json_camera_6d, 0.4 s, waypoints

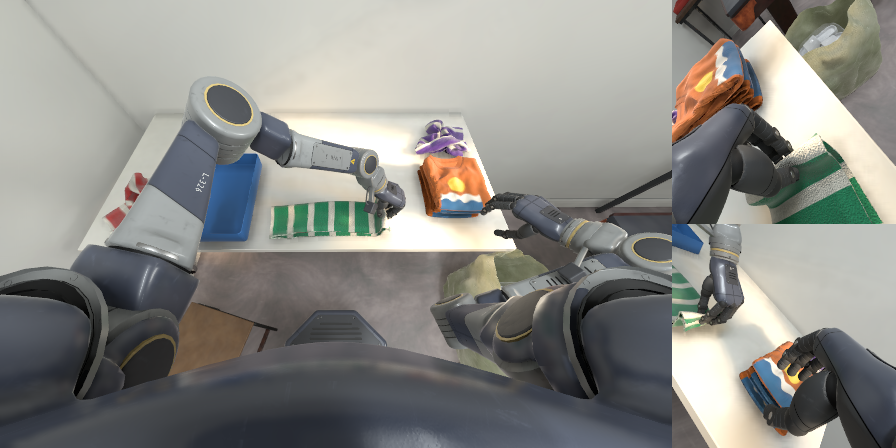R 391 -6 556, -19 15 97, -46 -89 5, 44, tips 15 17 124, 21 76 126, 4 77 126, -13 77 122, -27 79 109. L 156 -30 709, -7 47 88, -100 -5 -5, 5, tips 15 -33 126, 21 -54 126, 3 -53 126, -13 -48 122, -28 -49 110. Base. Head 0 62. Camera 666, 0 -47 -88
{"right": {"position": [0.391, -0.006, 0.556], "rotation": [-0.867, 0.440, -0.235, -0.462, -0.886, 0.048], "gripper": 0.044, "thumb": [0.015, 0.017, 0.124], "index": [0.021, 0.076, 0.126], "middle": [0.004, 0.077, 0.126], "ring": [-0.013, 0.077, 0.122], "little": [-0.027, 0.079, 0.109]}, "left": {"position": [0.156, -0.030, 0.709], "rotation": [-0.020, 0.884, -0.468, -0.998, -0.049, -0.049], "gripper": 0.005, "thumb": [0.015, -0.033, 0.126], "index": [0.021, -0.054, 0.126], "middle": [0.003, -0.053, 0.126], "ring": [-0.013, -0.048, 0.122], "little": [-0.028, -0.049, 0.110]}, "base": [0.000, 0.000, 0.000], "head": [-0.001, 1.081]}

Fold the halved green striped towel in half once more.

{"right": {"position": [0.391, -0.006, 0.556], "rotation": [-0.867, 0.440, -0.235, -0.462, -0.885, 0.048], "gripper": 0.045, "thumb": [0.015, 0.017, 0.124], "index": [0.021, 0.076, 0.126], "middle": [0.004, 0.076, 0.125], "ring": [-0.012, 0.076, 0.122], "little": [-0.027, 0.078, 0.109]}, "left": {"position": [0.133, -0.043, 0.684], "rotation": [-0.013, 0.883, -0.468, -1.000, -0.023, -0.016], "gripper": 0.000, "thumb": [0.017, -0.054, 0.118], "index": [0.020, -0.041, 0.122], "middle": [0.005, -0.046, 0.123], "ring": [-0.013, -0.047, 0.121], "little": [-0.028, -0.049, 0.110]}, "base": [0.000, 0.000, 0.000], "head": [-0.001, 1.081]}
